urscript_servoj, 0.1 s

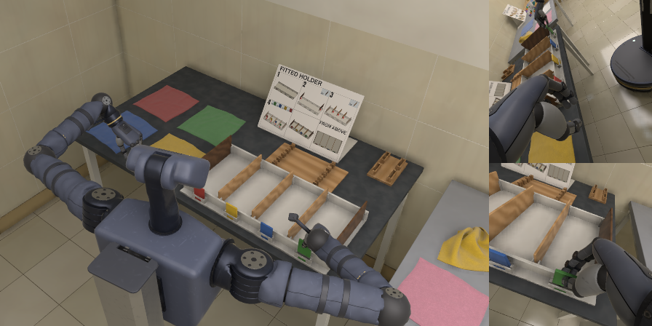R joints 80 79 -103 131 -143 45 -87, 458 -247 88, 7 37 -92, 98 -19 0, 1, tips 14 37 124, 23 53 125, 6 53 125, -10 43 56, -22 42 51. L joints 73 78 -68 80 123 -94 -86, 449 450 184, 0 0 -100, 2 100 0, 26, tips 15 -27 124, 23 -68 125, 6 -67 125, -10 -40 66, -21 -39 59. Torso joints 679. Base. Camera -564 -505 1336, 68 33 -66, 45 -89 2
servoj([1.3998, 1.3762, -1.7989, 2.2875, -2.5045, 0.7879, -1.5226]) # right
rq_move(253) # right
set_thumb([0.014, 0.037, 0.124]) # right
set_index([0.023, 0.053, 0.125]) # right
set_middle([0.006, 0.053, 0.125]) # right
set_ring([-0.010, 0.043, 0.056]) # right
set_little([-0.022, 0.042, 0.051]) # right
servoj([1.2772, 1.3592, -1.1808, 1.4045, 2.1439, -1.6335, -1.5082]) # left
rq_move(187) # left
set_thumb([0.015, -0.027, 0.124]) # left
set_index([0.023, -0.068, 0.125]) # left
set_middle([0.006, -0.067, 0.125]) # left
set_ring([-0.010, -0.040, 0.066]) # left
set_little([-0.021, -0.039, 0.059]) # left
set_torso([0.679])
set_base([0.000, 0.000, 0.0000])

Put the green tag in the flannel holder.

servoj([1.3877, 1.3664, -1.7883, 2.2735, -2.5018, 0.7866, -1.5174]) # right
rq_move(255) # right
set_thumb([0.016, 0.057, 0.116]) # right
set_index([0.020, 0.041, 0.120]) # right
set_middle([0.005, 0.044, 0.121]) # right
servoj([1.2774, 1.3600, -1.1807, 1.4060, 2.1441, -1.6333, -1.5075]) # left
set_base([0.000, 0.000, 0.0002])
